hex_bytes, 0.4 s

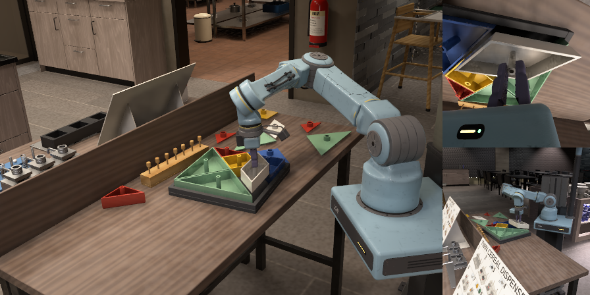R 68 624 1279, 9 100 -1, -8 0 -100, 12. Base. Camera 1530, -2 41 91, 100 4 0

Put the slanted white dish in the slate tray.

8027EC816800800800FEA800800800
